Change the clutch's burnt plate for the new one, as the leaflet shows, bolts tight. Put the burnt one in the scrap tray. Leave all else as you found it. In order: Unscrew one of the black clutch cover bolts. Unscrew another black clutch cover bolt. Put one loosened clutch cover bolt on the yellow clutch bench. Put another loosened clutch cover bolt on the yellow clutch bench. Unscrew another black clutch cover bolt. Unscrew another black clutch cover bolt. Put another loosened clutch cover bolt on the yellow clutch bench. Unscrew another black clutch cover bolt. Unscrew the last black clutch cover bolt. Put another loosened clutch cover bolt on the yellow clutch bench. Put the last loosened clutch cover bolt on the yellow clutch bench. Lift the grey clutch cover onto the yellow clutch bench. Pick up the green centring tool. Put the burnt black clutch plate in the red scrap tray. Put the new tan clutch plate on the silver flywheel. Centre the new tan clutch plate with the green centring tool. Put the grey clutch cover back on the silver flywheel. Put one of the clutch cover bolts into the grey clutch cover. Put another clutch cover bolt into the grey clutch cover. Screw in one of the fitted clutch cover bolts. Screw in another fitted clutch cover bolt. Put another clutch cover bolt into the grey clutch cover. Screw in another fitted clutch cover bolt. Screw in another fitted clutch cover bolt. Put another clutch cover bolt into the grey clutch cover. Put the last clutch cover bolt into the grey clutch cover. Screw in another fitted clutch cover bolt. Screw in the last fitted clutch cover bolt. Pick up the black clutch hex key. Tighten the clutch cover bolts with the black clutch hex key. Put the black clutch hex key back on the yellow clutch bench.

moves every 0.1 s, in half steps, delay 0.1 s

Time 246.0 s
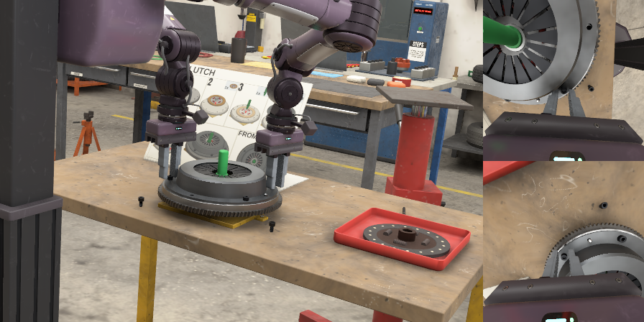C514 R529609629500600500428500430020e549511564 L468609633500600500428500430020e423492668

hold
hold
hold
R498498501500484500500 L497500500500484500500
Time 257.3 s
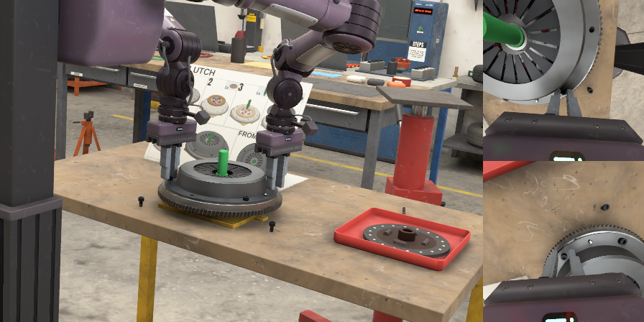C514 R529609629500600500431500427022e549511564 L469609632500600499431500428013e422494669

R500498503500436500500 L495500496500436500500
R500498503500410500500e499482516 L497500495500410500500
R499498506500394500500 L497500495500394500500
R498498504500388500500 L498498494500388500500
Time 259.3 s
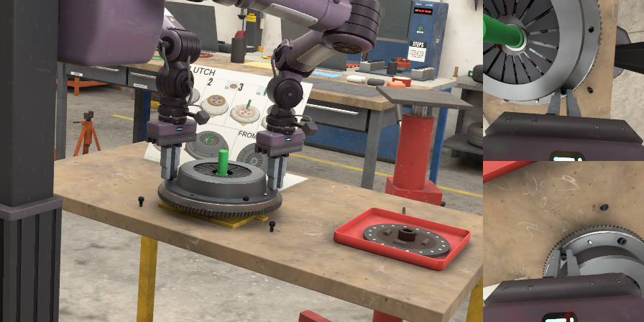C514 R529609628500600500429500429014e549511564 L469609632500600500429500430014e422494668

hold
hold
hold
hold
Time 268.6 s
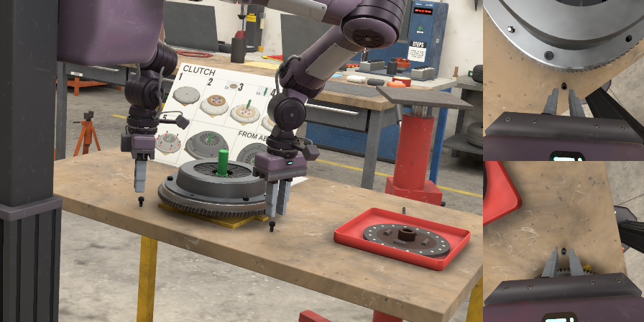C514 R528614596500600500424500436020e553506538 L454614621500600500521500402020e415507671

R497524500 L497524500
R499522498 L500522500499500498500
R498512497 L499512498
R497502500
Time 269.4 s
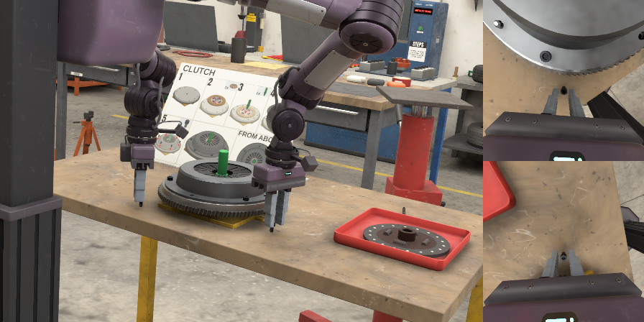C514 R528619596500600500424500435020e553508539 L454620621500600500521500402020e415510670

hold
hold
hold
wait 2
R497480500 L497488500
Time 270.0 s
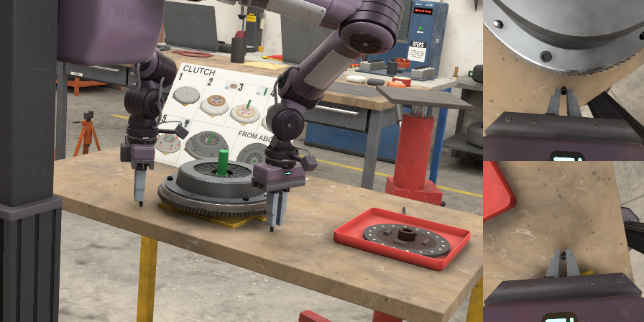C514 R528619596500600500424500435011e553508539 L454620621500600500521500402012e415510670

R497456500 L497476500
R499428498500492500500 L497462500
R499410498500482500500 L497448500500498500500
R497410502500464500500 L497436500500490500500e496460508
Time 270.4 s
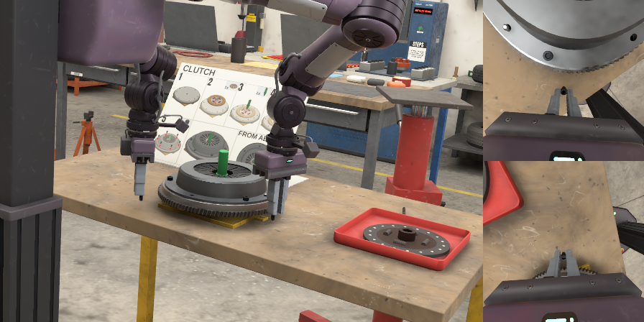C514 R528608596500600500427500432011e553503535 L454613621500600500521500402012e414505671

R495420511498446501500 L497432500500482500500
R496442532497438500500 L500438500500470500500
R497466554499436498500 L502446499500462500500
R496484567500434500500 L508452494500458500500
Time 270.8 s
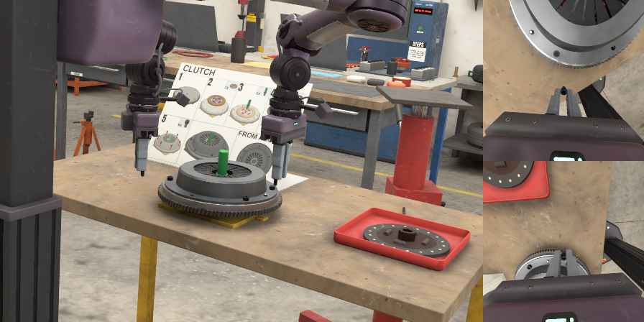C514 R528593601500600500460500408011e554499539 L454599621501600500539499408012e412498673

R493494566500432500500 L519460489500456500500e523474491
R495496565502432499500e494492571 L529474482500456503500e541472485
R495498562502432499500 L537488476500456500500e542488483
R494498561500432500500 L539496475500454500500
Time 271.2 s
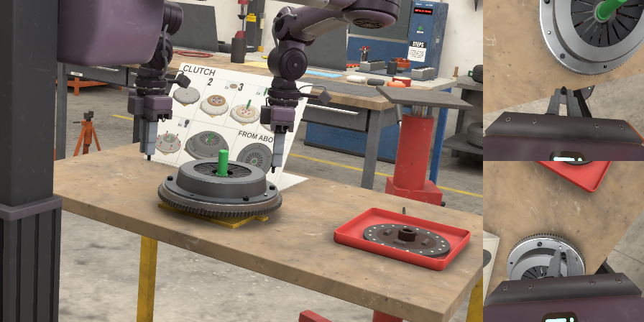C514 R527592614500600499505499400011e554499551 L458592619500600500564500423012e417494671

R494498561500430500500 L537498476500454500500e538502480
R492498565502430499500 L537498479500454500500e541490475
R491498563502432499500 L538498480500454500500e535498477
R485498562500432500500 L538498478499456498500e533510477
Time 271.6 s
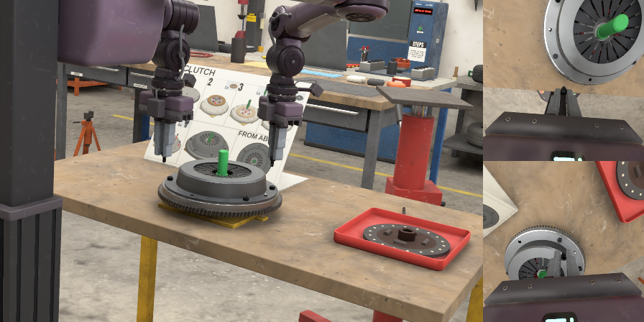C514 R527592629500600500555500417011e551497564 L467592614500600500587500450012e426493666

R478498562500432500500 L539500475500456497500e537500473
R470498561502432499500 L541502475502456499500e541496468
R463498558502434499500 L541504475500458500500e535506470
R459500559500436500500 L535520477500462500500e529522472
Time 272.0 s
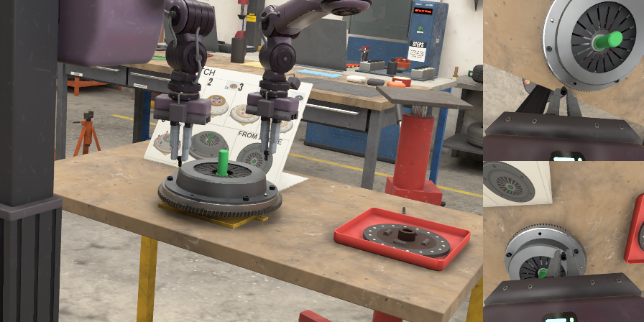C514 R522592644500600500592500462011e543495582 L478592608500600500599500487012e436494658

R457508560500440500500 L527536483499468498500e523532477
R465536547500454500500 L516544491499482498500e511532487
R477556529500468500500 L505542497e501540494
R489550513503484500500 L499530498
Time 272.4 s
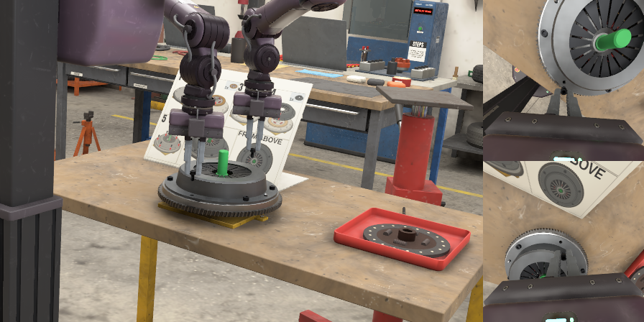C514 R515598656500600499600500501011e534498593 L484600605500600499600500506012e439502654

R496534501 L496518498
R498514497 L498508497
R498504497500500500500
hold
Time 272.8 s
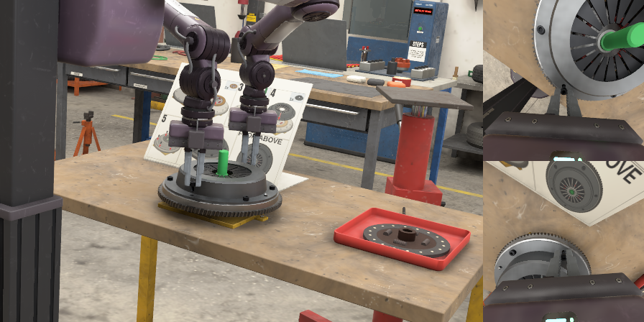C514 R514604657500600500600500506011e534500594 L484604604500600499600500506012e439504654

R497498500
R497498500499498498500 L497500502500498500500
R496506498500492500500 L498506501500492500500
R497514495500484500500 L498514501500484500500
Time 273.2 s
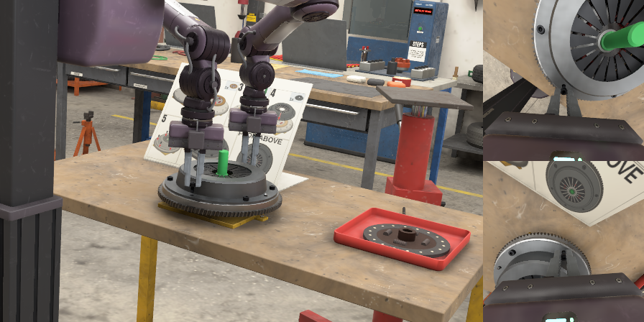C514 R514604657500600500600500506011e533500594 L484604605500600499600500506012e439504654

R498518497500482500500 L498518501500480500500
R496516498500484500500 L497518502502482499500
R496510498500490500500 L497510500502490499500
hold
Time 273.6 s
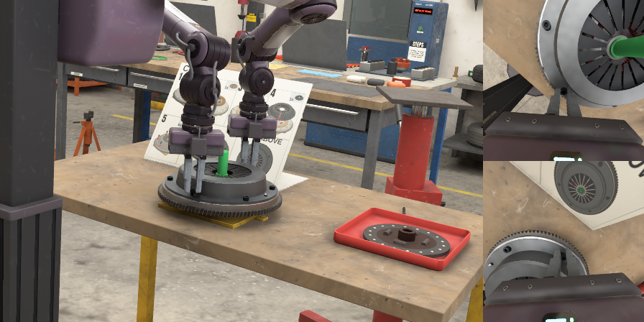C514 R513608657500600500598500520011e532502595 L484608605500600500598500520012e439508653

hold
R500498497500516500500 L497498500500516500500
R502498499500538500500 L496498501500538500500
R502498499500566500500 L496498501500566500500
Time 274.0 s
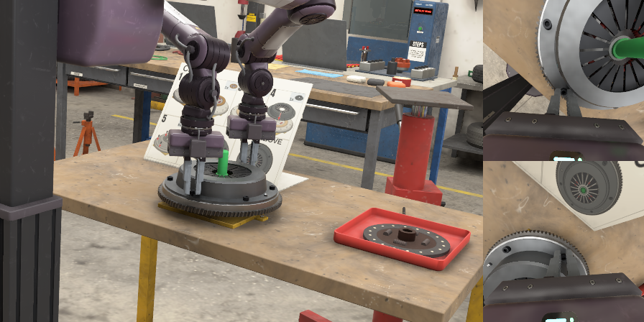C514 R514608657500600500599500515011e532502595 L484609605500600500599500516012e439507653

R503498498500590500500 L494498502500590500500
R503498498500604500500 L494498502502606499500e504480499
R502498496500610500500 L494496502502612499500e498500501
R502498496500608500500 L495496503500608500500
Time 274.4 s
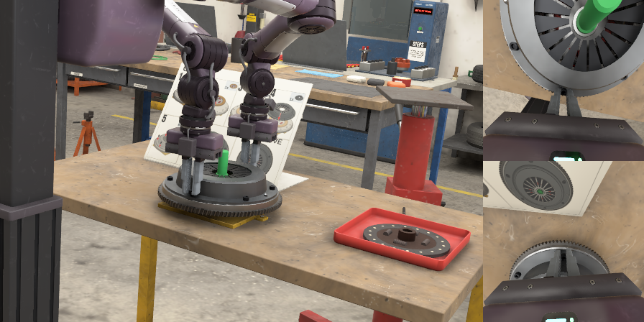C514 R515608656500600500583500444011e534508592 L483609605500600500583500444012e440503653

R501498494499600498510 L495498503500598500510e498494504
R499498496500576500500 L497498502502576499508
R498498497500544500500 L497496502502546499500e500498500
R497498500500506500500 L498496501500506500500
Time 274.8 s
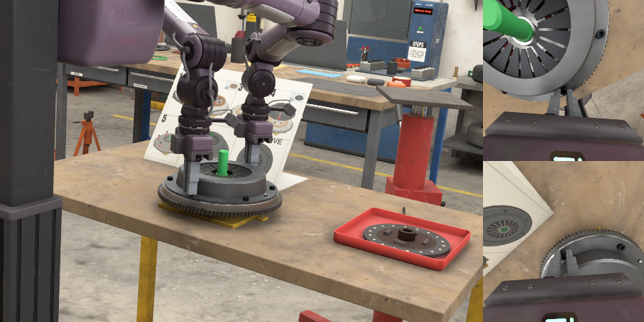C514 R515608656500600500531500405021e534512590 L482609606500600500531500405013e440502653

R496498501499472498500 L496498498500472500500
R494498502499436498500 L497500500500436500500
R493498505500408500500 L499500496500408500500
R494498502500394500500e495472513 L499500496500394500500
